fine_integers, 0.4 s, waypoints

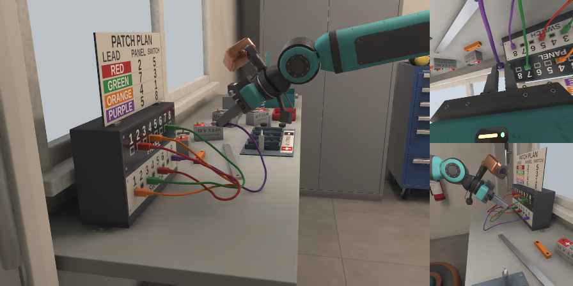R 608 -136 153, 74 -25 -63, 32 95 0, 14. Camera 526 750 349, 11 -95 -27, -99 -11 -2
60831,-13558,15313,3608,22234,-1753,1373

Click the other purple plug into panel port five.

65927,-4038,17137,1224,22272,-587,0
